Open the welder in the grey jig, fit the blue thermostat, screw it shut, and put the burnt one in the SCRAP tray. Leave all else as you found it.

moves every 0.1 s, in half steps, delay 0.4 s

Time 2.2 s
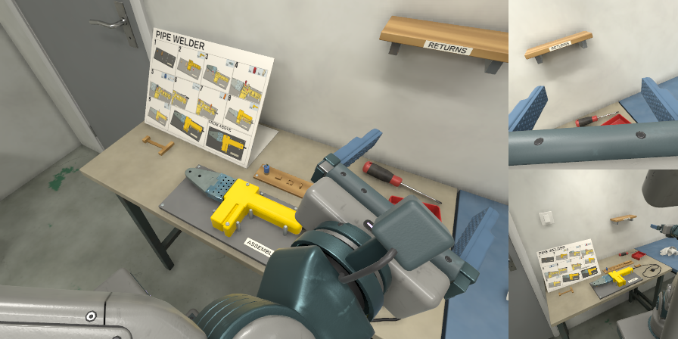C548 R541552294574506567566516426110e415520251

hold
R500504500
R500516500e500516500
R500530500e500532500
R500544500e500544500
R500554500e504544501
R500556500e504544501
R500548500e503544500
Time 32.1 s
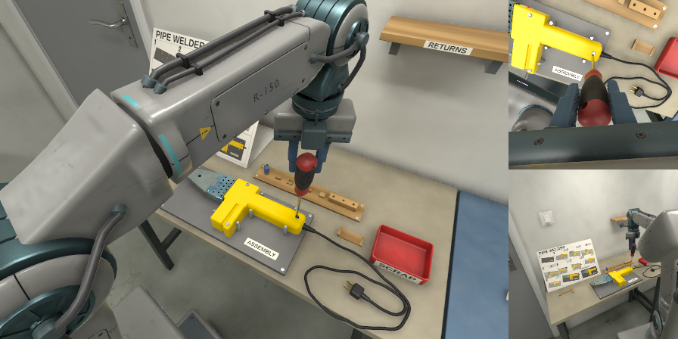C548 R520590331500600501600500509032e459546269

R504518501499374502500
R503518503499374502500
R503518503500374500500
R502518501500374500500e506500492
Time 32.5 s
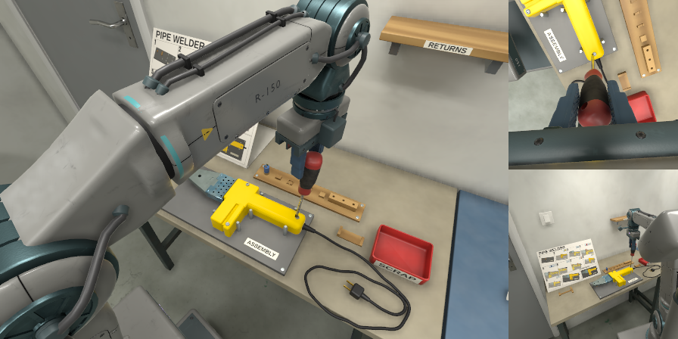C548 R520590330500600501566499575032e459546269

R502518501500372500500
R503518503500374500500
R503518503500374500500
R503518503500374500500
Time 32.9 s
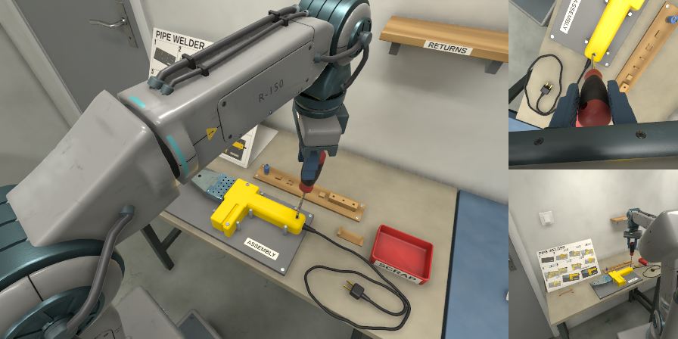C548 R520590331500600501474500597032e460547268

R502518501500372500500
R500518503500374500500
R502518501500374500500
R502518501500374500500
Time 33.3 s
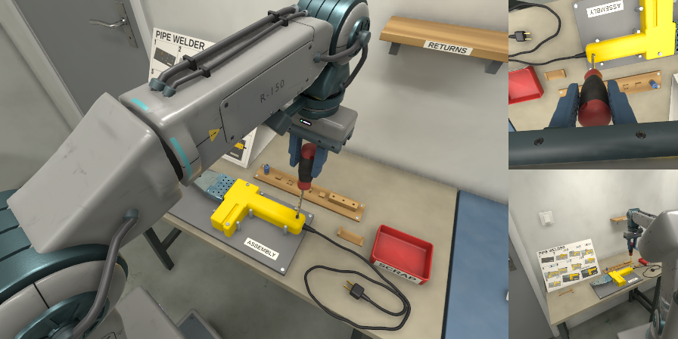C548 R520590331500600500414500551032e461547268

R502516501500374500500
R502516501500374500500
R503516500502372501500
R503516500502372501500
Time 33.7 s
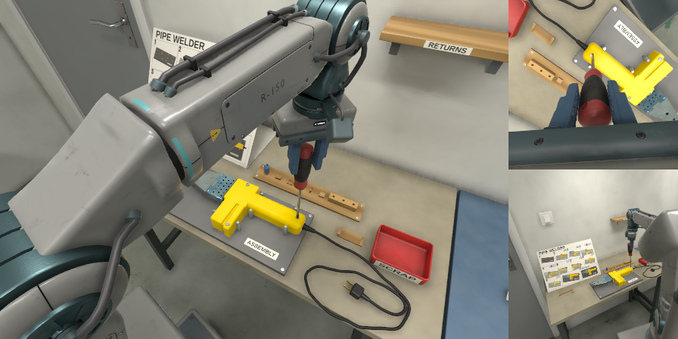C548 R520590331500600500410500456032e461547267

R502516501502374501500
R502516501502382501500e508500491
R502516501502422501500
hold
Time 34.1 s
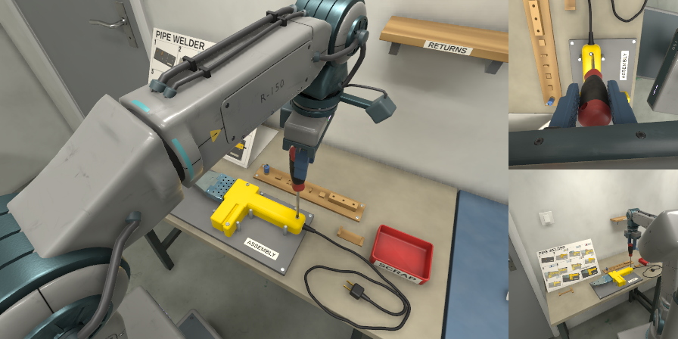C548 R520590331500600500477500403032e461547267

hold
R502516501499498502500
hold
R502516501
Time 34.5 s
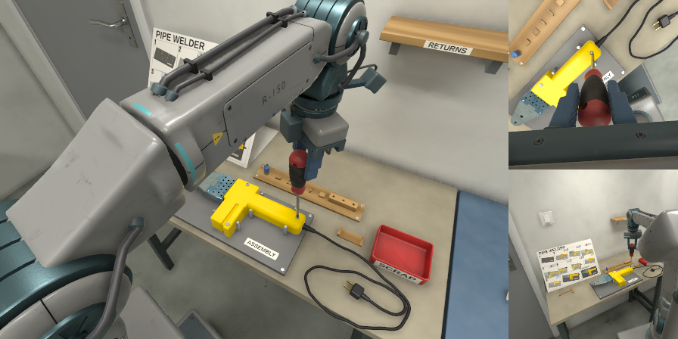C548 R520590330501600500540500408032e462547266

R502514501
R497502503
R496490505502508501500
R496488505502550501500
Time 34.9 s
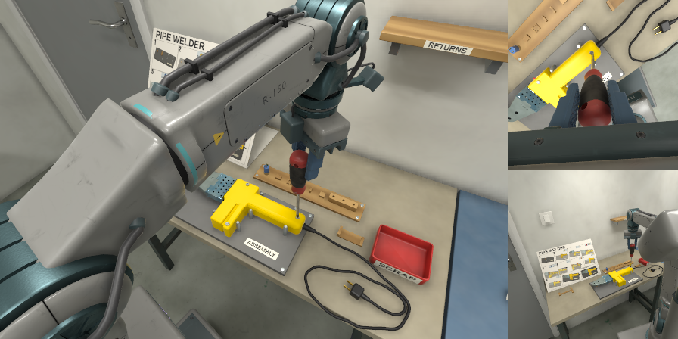C548 R520590330501600500542500409032e462547266

R497492503500596500500
R502500504499622502500
R502500504500626500500
R502500504498626499500
